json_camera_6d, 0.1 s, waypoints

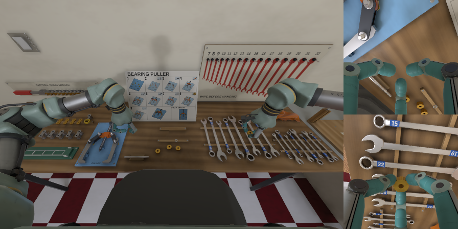R 383 89 557, 0 69 73, 40 -67 63, 19, tips 0 -17 146, 15 9 147, -16 9 146. L -220 80 587, 0 69 73, 6 -72 69, 19, tips 0 17 133, 15 -8 133, -15 -8 133. Base. Head 0 46. Camera 567, 0 -69 -73
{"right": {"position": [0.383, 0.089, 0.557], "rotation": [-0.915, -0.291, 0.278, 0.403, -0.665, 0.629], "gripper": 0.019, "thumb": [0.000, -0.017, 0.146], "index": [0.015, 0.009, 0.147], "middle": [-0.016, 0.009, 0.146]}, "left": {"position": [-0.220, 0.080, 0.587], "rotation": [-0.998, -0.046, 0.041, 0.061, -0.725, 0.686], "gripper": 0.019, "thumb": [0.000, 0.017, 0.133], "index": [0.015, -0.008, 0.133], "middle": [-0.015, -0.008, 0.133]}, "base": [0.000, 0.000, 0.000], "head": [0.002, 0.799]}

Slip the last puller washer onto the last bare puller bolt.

{"right": {"position": [0.382, 0.088, 0.557], "rotation": [-0.914, -0.296, 0.277, 0.406, -0.669, 0.623], "gripper": 0.004, "thumb": [-0.001, -0.007, 0.142], "index": [0.002, 0.001, 0.140], "middle": [-0.001, 0.002, 0.138]}, "left": {"position": [-0.131, 0.084, 0.583], "rotation": [-0.985, -0.127, 0.118, 0.174, -0.714, 0.678], "gripper": 0.018, "thumb": [0.000, 0.017, 0.132], "index": [0.015, -0.009, 0.132], "middle": [-0.015, -0.008, 0.133]}, "base": [0.000, 0.000, 0.000], "head": [0.008, 0.800]}
